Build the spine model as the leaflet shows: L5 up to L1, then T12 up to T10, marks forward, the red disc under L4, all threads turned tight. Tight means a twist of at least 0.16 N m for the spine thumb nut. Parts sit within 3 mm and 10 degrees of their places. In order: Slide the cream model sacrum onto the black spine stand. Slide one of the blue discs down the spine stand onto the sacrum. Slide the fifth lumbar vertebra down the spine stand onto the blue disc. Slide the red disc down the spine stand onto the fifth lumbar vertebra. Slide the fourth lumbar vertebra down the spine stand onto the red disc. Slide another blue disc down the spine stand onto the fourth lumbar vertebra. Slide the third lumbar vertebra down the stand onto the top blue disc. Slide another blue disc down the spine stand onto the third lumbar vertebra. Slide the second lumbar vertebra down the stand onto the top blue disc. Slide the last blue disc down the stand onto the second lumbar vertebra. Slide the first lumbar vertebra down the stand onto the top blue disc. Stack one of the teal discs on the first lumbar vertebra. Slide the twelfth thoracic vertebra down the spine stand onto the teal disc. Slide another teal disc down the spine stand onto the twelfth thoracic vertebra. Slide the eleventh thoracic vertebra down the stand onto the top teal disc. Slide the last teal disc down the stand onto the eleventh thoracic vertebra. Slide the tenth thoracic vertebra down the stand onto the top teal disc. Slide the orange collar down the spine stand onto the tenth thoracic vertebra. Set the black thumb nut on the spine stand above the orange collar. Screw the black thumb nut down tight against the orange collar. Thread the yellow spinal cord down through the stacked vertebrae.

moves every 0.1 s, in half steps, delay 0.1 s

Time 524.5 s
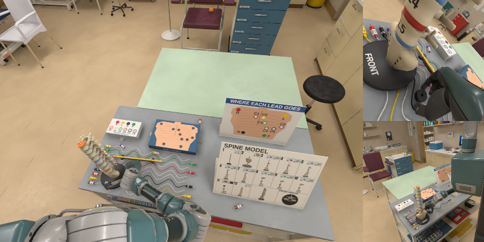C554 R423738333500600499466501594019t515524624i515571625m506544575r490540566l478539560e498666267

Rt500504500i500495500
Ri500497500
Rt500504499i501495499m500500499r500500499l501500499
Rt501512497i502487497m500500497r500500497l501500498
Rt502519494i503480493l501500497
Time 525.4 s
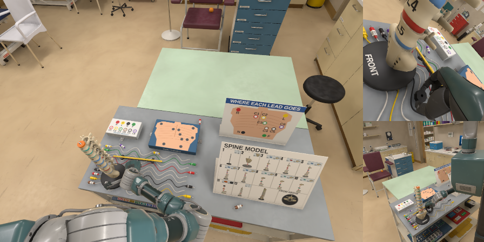C554 R424737333500600499466501594012t515527624i516566625m506544570r490540562l479540556e499666267

R497440503502496501500m500500497r500500497l501501498
R497420507500490500500
R497402514500484500500m500500497r500501498l500501498
R494390519500478500500e539454554
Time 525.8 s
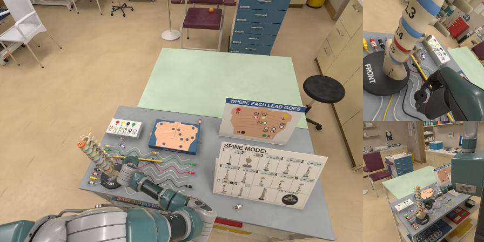C554 R423724334500600500462500593012t514528624i516566625m506544566r490540559l479540553e502663269

R490382524500472500500
R489376528500466500500t504521493m500501498r499501499l500501499
R488372530500462500500
R490368530500462500500
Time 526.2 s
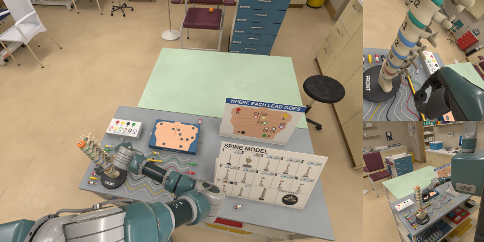C554 R422700340500600500444500583013t515528624i516566625m507545563r490541557l478541552e509654281

R490368530499462502500t503521494r500501499l500500499
R490368530499462502500
R490368530499462502500
R490368530500462500500
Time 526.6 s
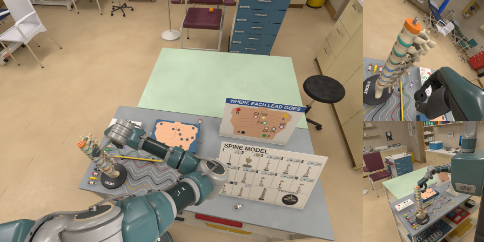C554 R420673346500600500424500565013t515528624i516566625m507545563r490542556l478542551e512641295

R487372533500462500500
R481382537500460500500
R472400538499462502500
R461420532499462502500
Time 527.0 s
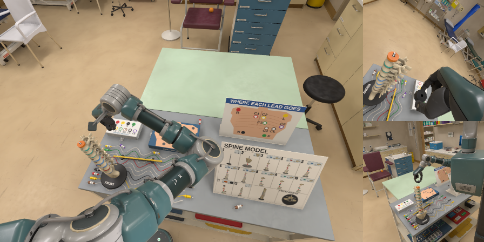C554 R418649354500600500409500542013t515528624i516566625m507545563r490542556l478542551e508631308

R449444514500462500500
R437466492500462500500
R431484463500464500500
R431494436500464500500
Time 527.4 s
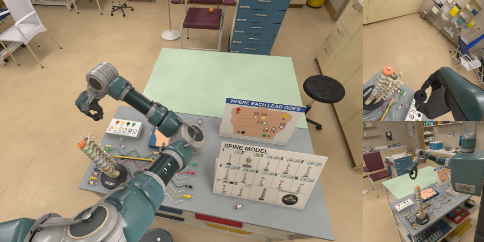C554 R407639356500600500401500516013t515528624i516566625m507545563r490542556l478542551e496627319

R439498422500468500500
R450500422500472500500
R464500434500480500500
R474500451500486500500
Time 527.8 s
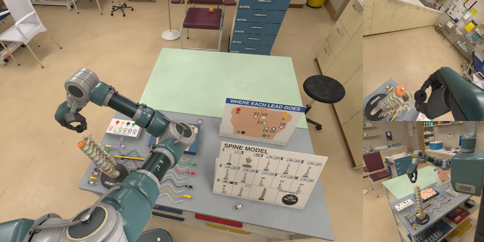C554 R396638341500600500400500495013t515528624i516566625m507545563r490542556l478542551e488628323

R486500471500492500500
R493500486
hold
hold
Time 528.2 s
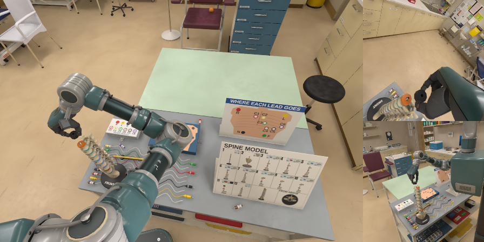C554 R393638337500600500401500490013t515528624i516566625m507545563r490542556l478542551e485629324

R501502492
R506506485
R510510480
R511512478
R507512481
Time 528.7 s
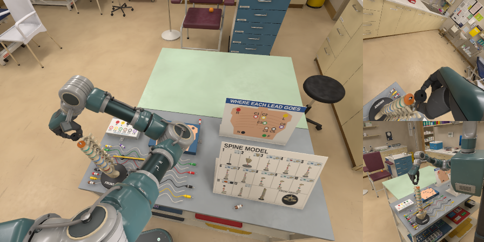C554 R395640335500600500401500490013t515528624i516566625m507545563r490542556l478542551e487630322

R504508489
R500504494
hold
hold
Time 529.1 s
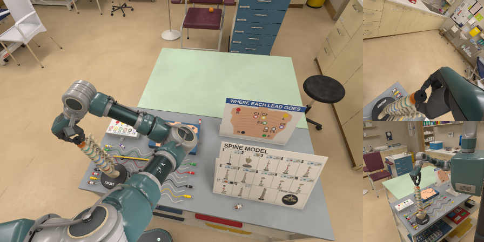C554 R396641332500600500401500490013t515528624i516566625m507545563r490542556l478542551e489631321

hold
hold
R497500497t504521493r500501499
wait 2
R500502496
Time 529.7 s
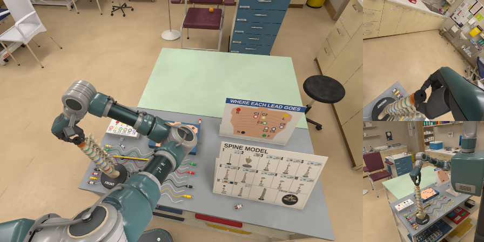C554 R396641332500600500401500490013t517528624i516566625m507545563r490543556l478542551e489631321

R500506496
R499508497
R499508497
R497510497
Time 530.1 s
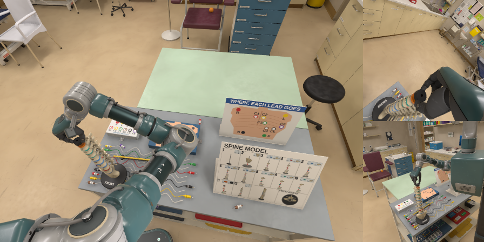C554 R396643332500600500401500490013t517528624i516566625m507545563r490543555l478542551e489632320

R497512497
R497510497
R499498497
hold
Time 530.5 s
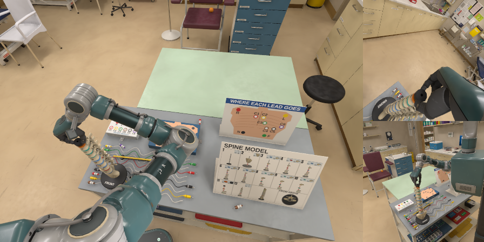C554 R396644332500600500401500490013t517528624i516566625m507545563r490543555l478542551e490632320

hold
Rt501521493
hold
hold
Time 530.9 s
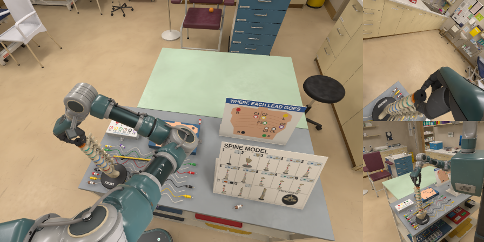C554 R396644332500600500401500490013t517528624i516566625m507545563r490543555l478542551e490632320

Rt501510497i501490497m500500501r500500501l500500501
Rt501497500i500503500m500500502r500499502
Rt499496500i501505500m500500503r500499502l500499502
Rt494497500i507503500r500499502l501499502
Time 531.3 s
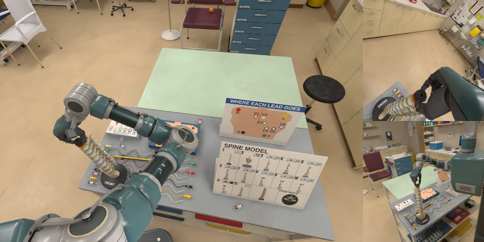C554 R396644332500600500401500490016t517526624i515568625m506545564r490542557l478542552e490632320

Rt487501500i512499500m500500502r500500502
Rt485506500i515494500m500500502l501500502
Rt489508500i510492500r500500501
Rt498510500i502490499m500500502r500500501
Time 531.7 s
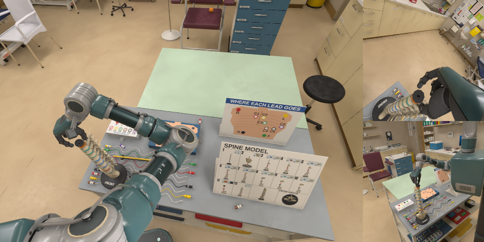C554 R396644332500600500401500490011t501529624i532565625m506545567r490542559l479541554e490632320

Rt507514499i494487497
Rt512516497i491484495r500500501l500500501
Rt514510499i493488496
Rt514509498i494489496
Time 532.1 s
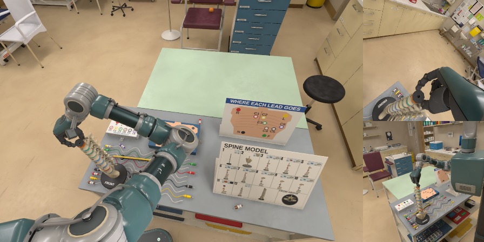C554 R396644332500600500401500490002t502535624i529559625m506545569r490542560l478541555e490632320

Ri493488495
Rt513512496i493488495m500500501
Rt512513495i492487494
Rt512515494i493487494r500500501
